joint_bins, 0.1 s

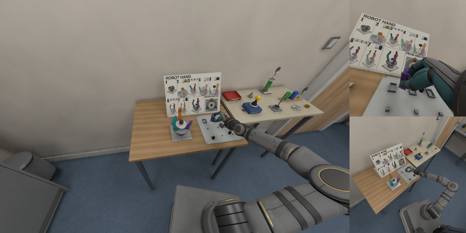R joints 74 60 72 113 -39 -3 10, 576 3 83, 32 56 -77, 94 -6 35, 10, tips 12 31 105, 18 54 107, 4 54 107. Torso joints 475. Base. Head 9 46. Camera 19 170 641, 69 11 -72, 15 -99 0

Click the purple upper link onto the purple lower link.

77 72 86 128 188 115 145 0 128 128 128 128 128 128 128 128 128 128 128 128 128 128 128
